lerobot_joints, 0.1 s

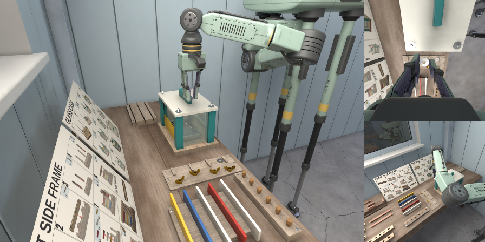R joints -81 106 72 108 -111 -101 58, 630 175 979, 1 0 -100, -100 0 -1, 21. Torso joints 617. Base. Camera 921 868 1252, -31 -84 -45, -94 35 -1
{"j1.pos": -80.7, "j2.pos": 105.7, "j3.pos": 72.3, "j4.pos": 108.4, "j5.pos": -110.6, "j6.pos": -100.8, "j7.pos": 58.0, "grip.pos": 18, "t1.pos": 616.9, "forward.pos": 0.0, "left.pos": 0.0, "turn_left.pos": 0.0}

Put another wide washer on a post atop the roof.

{"j1.pos": -79.8, "j2.pos": 107.2, "j3.pos": 70.4, "j4.pos": 115.2, "j5.pos": -114.3, "j6.pos": -99.3, "j7.pos": 49.6, "grip.pos": 0, "t1.pos": 616.8, "forward.pos": 0.0, "left.pos": 0.0, "turn_left.pos": 0.0}
